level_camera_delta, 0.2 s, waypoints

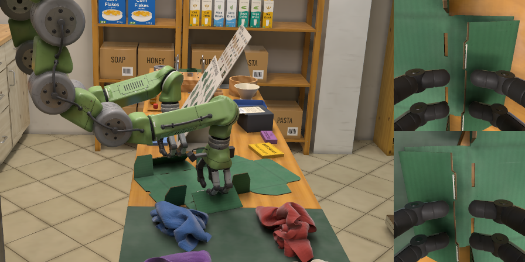R 67 708 1540, -8 99 14, -44 -16 88, 17, tips 18 -17 132, 18 17 131, -18 17 130, -18 -19 132. L -55 707 1781, 7 99 -15, -44 16 88, 18, tips 18 17 132, 18 -17 130, -18 -17 130, -18 18 132. Base. Camera 1592, 1 33 95, 100 -3 0

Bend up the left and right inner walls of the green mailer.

R500492498501500500502t500498501i500500500m500500500r500501499 L498493502500500499501t500501501i500500499m500501500r500501500 B500500500
